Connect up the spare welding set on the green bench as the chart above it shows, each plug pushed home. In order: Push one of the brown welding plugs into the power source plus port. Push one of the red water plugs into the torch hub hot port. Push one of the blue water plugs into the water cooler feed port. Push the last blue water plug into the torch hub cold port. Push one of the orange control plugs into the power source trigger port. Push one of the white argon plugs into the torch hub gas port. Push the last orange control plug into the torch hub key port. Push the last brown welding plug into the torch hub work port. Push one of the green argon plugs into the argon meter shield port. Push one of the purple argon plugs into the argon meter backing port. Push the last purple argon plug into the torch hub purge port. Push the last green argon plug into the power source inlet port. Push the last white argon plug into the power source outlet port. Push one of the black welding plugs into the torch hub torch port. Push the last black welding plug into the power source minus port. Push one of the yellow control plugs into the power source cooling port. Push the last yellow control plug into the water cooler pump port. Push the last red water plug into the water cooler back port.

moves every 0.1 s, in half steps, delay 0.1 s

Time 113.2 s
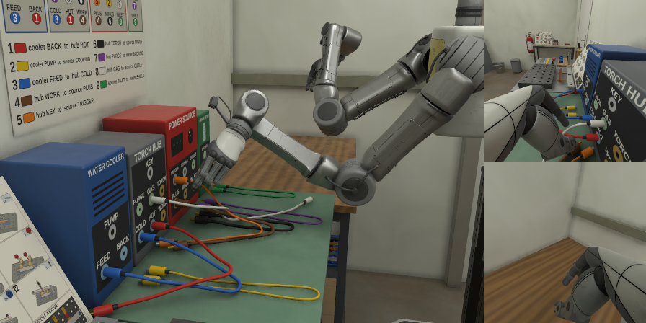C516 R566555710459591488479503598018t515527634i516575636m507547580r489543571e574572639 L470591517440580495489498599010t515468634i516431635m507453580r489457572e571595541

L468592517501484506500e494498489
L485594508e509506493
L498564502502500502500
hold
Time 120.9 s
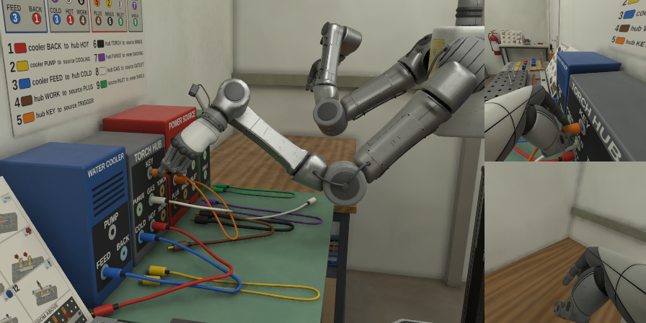C516 R566555710459591488479503598018t515527634i516575636m507547580r489543571e574571639 L456580509442580516522497598002t517462633i517434635m507451568r489453560e562590521

L506500497t505464482i508537481
L498498500t503472487i505530486m500500499r500500499
L494498501t502479492i503523491m500499498
L492498501t502480493i503521493m500499499
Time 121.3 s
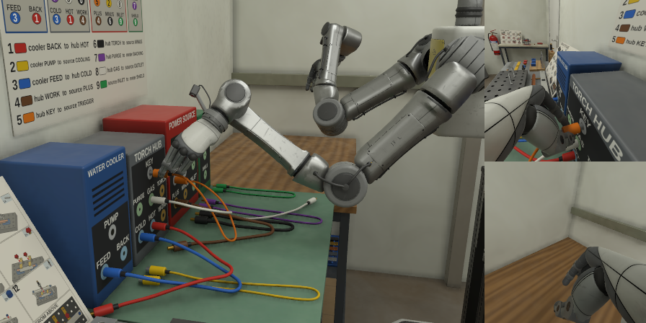C516 R566555710459591488479503598018t515527634i516575636m507547580r489543571e574571639 L456580509442580516522497598003t517462634i517434635m507451567r489453559e562590521

Lt503476490i504524490
L496500501t504471488i506528488m500501501r500500501
Lt504468485i506532485
Lt505464482i507535482
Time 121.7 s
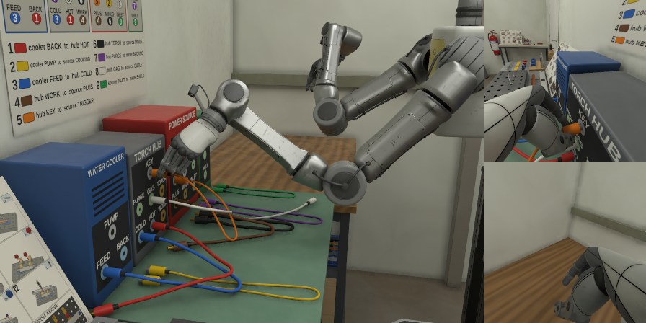C516 R566555710459591488479503598018t515527634i516575636m507547580r489543571e574571639 L455580509442580516522497598003t517462634i517434635m507451567r489453560e562590521

Lt505461480i508538480
L496498501t506461480i508538479
L494498499t506462480
L490498499t505462480
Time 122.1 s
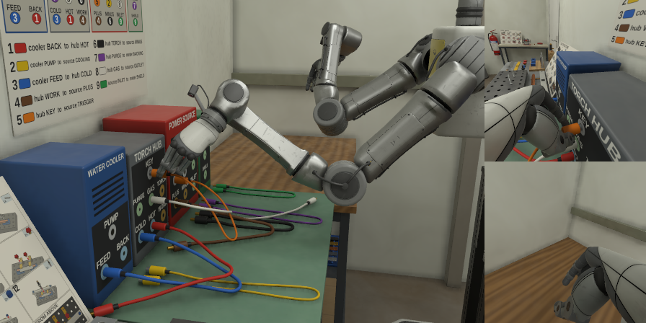C516 R566555710459591488479503598018t515527634i516575636m507547580r489543571e574571639 L455580509442580516522497598002t517462633i517434635m507452567r489453560e562590521

L486498502t505461480
L482500503t505462480
L480500503t505461480
L486500502t505461480
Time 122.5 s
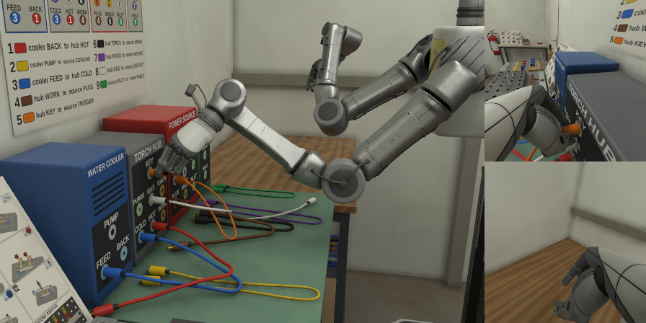C516 R566555710459591488479503598018t515527634i516575636m507547580r489543571e574572639 L453580509442580515522497598002t517462633i517435635m507452567r489453560e561589521

Lt505462481i508539479
L494500503t505462481
L500500500t505462481
L502498500t505462481
